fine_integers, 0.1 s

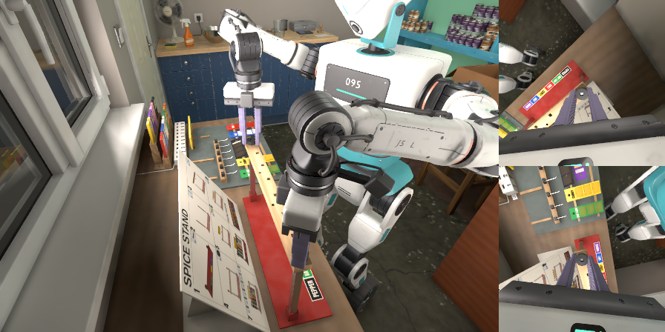R 423 -124 255, -1 1 -100, -68 73 1, 27. L 592 240 256, -1 0 -100, 84 53 -1, 27. Base. Camera 826 418 664, -47 -65 -60, -80 60 -3
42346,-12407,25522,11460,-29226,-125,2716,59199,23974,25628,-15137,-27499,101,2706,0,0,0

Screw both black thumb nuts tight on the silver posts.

42307,-12489,25526,4043,-31094,-29,23,59236,24072,25649,-21321,-23000,-46,5,-16,0,0
